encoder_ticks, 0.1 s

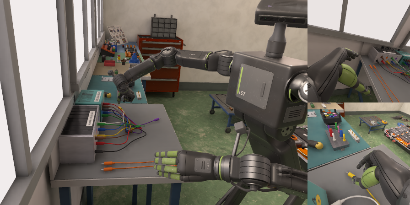R joints 88 62 -117 63 -113 93 -8, 418 -649 56, 18 -42 -89, -92 -40 0, 14, tips 15 27 124, 16 67 125, 6 43 75, -10 40 66, -21 39 60. L joints 32 50 -27 99 102 -42 14, 526 161 191, -2 -85 -53, -96 17 -23, 96, tips 15 12 123, 21 -106 124, 4 -106 125, -13 -107 122, -28 -104 102. Torso joints 454. Base. Camera 872 685 602, -42 -83 -36, -90 42 6
3050,2748,717,2769,767,3105,1961,14,15,27,124,16,67,125,6,43,75,-10,40,66,-21,39,60,2410,2619,1741,3177,3205,1565,2209,96,15,12,123,21,-106,124,4,-106,125,-13,-107,122,-28,-104,102,454,0,0,2048

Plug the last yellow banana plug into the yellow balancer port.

3000,2684,736,2644,825,3115,1979,13,15,26,124,16,67,125,6,43,74,-10,40,65,-21,39,59,2410,2619,1741,3177,3205,1565,2209,96,15,12,123,21,-106,124,4,-106,125,-13,-107,122,-28,-104,102,454,0,0,2048
